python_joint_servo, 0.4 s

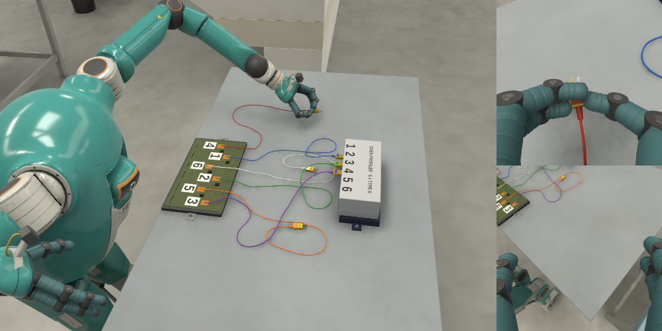R joints -42 47 106 133 -41 86 -113, 186 -404 268, 63 43 -64, 54 -84 -3, 126, tips 0 -75 146, 12 74 147, -12 74 147. L joints 112 88 -118 93 -128 9 -50, 665 415 46, 77 -14 -62, -37 -89 -26, 3, tips 0 12 130, 12 0 127, -12 -14 132. Torso joints 421. Base. Camera 508 -937 923, -4 78 -63, 100 1 -5
right.servo_j([-0.725, 0.826, 1.857, 2.323, -0.724, 1.505, -1.974])
right.gripper.move(0.126)
right.move_thumb(0.000, -0.075, 0.146)
right.move_index(0.012, 0.074, 0.147)
right.move_middle(-0.012, 0.074, 0.147)
left.servo_j([1.956, 1.538, -2.056, 1.619, -2.231, 0.162, -0.874])
left.gripper.move(0.003)
left.move_thumb(0.000, 0.012, 0.130)
left.move_index(0.012, 0.000, 0.127)
left.move_middle(-0.012, -0.014, 0.132)
torso.move(0.421)
base.move(0.000, 0.000, 0.000)

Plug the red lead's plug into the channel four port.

left.servo_j([1.960, 1.550, -2.047, 1.641, -2.234, 0.178, -0.876])
left.gripper.move(0.000)
left.move_thumb(0.000, 0.006, 0.125)
left.move_index(0.012, -0.001, 0.128)
left.move_middle(-0.012, -0.003, 0.126)
